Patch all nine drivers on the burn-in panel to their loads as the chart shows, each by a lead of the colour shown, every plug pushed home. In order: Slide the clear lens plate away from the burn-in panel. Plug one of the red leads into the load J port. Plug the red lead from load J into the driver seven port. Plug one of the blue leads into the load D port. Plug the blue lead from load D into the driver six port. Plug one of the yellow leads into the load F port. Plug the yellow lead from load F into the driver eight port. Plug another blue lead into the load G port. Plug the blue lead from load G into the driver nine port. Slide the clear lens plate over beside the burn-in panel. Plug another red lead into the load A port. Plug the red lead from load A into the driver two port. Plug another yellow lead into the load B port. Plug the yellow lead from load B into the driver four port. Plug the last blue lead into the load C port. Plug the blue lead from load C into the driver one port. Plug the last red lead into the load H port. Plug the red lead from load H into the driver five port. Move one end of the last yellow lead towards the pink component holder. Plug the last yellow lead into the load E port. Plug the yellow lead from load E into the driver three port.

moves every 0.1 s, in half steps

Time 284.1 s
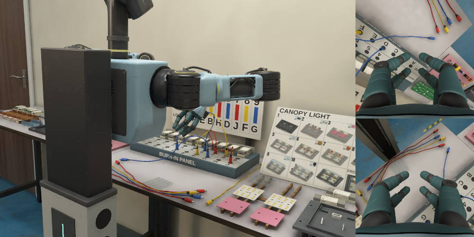C512 R502578562439578483474500597021t519481631i519519631m481518631r481482631e567525499 L463568602500600493400499496016t519516631i519484631m481484631r481516631e389513603

R365526597496506526500e426548612 L353488549483506500500
R365526597496506526500e414548608 L354488547483506500500
R366526596496508526500e403552603 L355486546483506500500
R382524585495508524500e405548587 L369488541483506500500
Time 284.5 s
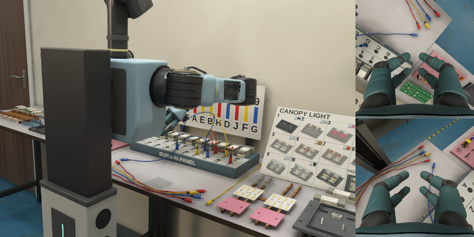C512 R483582576430569482476501597021t519481631i519519631m481518631r481482631e554532517 L443566609501599486400500499016t519516631i519484631m481484631r481516631e370518594

R403518568498506520500 L395490532487504501500
R434512546 L428494522490504503500
R465506524501504508500
R486502509
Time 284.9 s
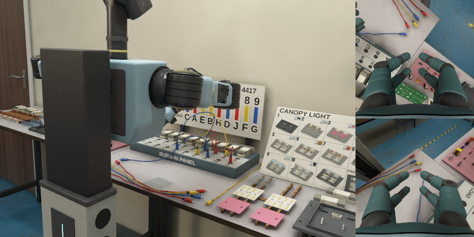C512 R470584585424562482478501598021t519481631i519519631m481518631r481482631e543538525 L429565614501598479400501501016t519516631i519484631m481484631r481516631e362522589

L496498499499500502500
hold
hold
hold
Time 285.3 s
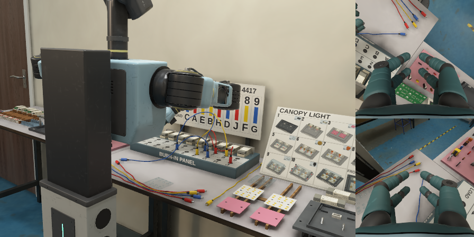C512 R469584586423561483479500598021t519481631i519519631m481518631r481482631e542538526 L428565614500598479400500501016t519516631i519484631m481484631r481516631e362522588

hold
R504498495 L504498495
hold
R504498495
hold
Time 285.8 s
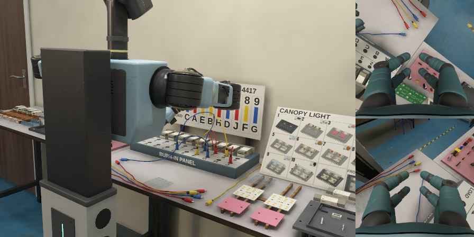C512 R470584586423561483479500598021t519481631i519519631m481518631r481482631e543538525 L429565614500598479400500501016t519516631i519484631m481484631r481516631e362522589

R502500497
hold
hold
R494508498501506506500
R487518501502514511500
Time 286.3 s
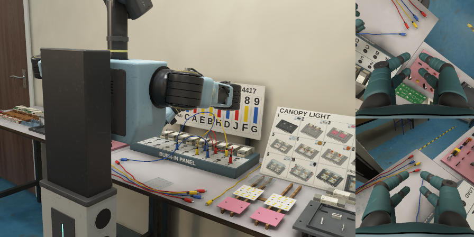C512 R469585586422560484480500598021t519481631i519519631m481518631r481482631e543538525 L429565614500598479400500501016t519516631i519484631m481484631r481516631e362522589

R473536503502528521500
R464550506502540531500
R455564507502550538500
R453570508501554543500e504600446
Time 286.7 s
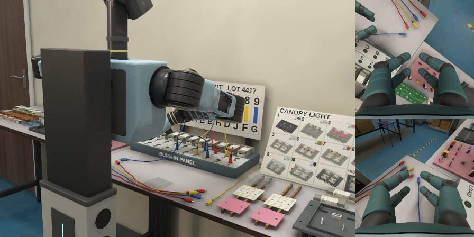C512 R463592588412547502501498600021t519481631i519519631m481518631r481482631e545548520 L429565614500598479400500501016t519516631i519484631m481484631r481516631e362522589

R450574508502554541500e491604444
R453576508503550540500e476604445
R456578505504538532500
R464576506502526524500
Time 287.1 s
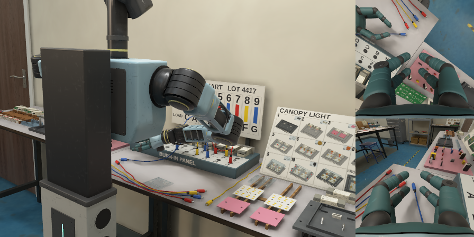C512 R456604590407528525526499597021t519481631i519519631m481518631r481482631e543564512 L429565614500598479400500501016t519516631i519484631m481484631r481516631e362522589

R472564504502514514500e445568477
R480550503501508508500
hold
R495514496
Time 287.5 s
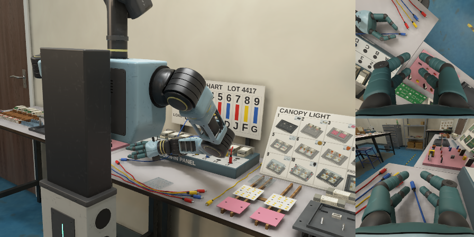C512 R453612591407523529530500595021t519481631i519519631m481518631r481482631e535573509 L428565614500598479400500501016t519516631i519484631m481484631r481516631e362522589

hold
hold
hold
R496506499
R492516501502500501500
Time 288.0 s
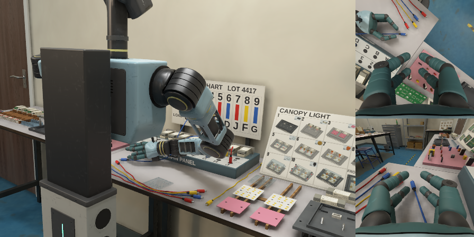C512 R452612591407523529530500595021t519481631i519519631m481518631r481482631e535573509 L429565614500598479400500501016t519516631i519484631m481484631r481516631e362522589

R486524502
R486530502
R489528502
R496524499t500506500i500495500m500495500r500505500
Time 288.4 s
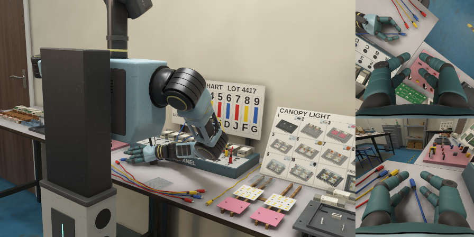C512 R450617592407522529530500595021t519482631i519518631m481518631r481482631e530575510 L428565614500598479400500501016t519516631i519484631m481484631r481516631e362522589

hold
Rt500506500i500495500m500495500r500505500
Rt500506500i500495500m500494500r500506500
Rt500506500i500495500r500506500
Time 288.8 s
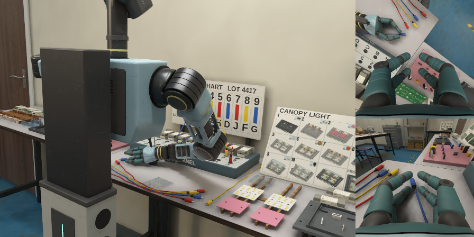C512 R450617591407522529530500595006t519490631i519512631m481514632r481484632e529576510 L429565614500598479400500501016t519516631i519484631m481484631r481516631e362522589

Rt500506500i500495500m500493500r500507500
Rt500505500i500495500m500493499r500508499
Ri500495500m500492499r500509499
R500506500i500495500m500493499r500510498
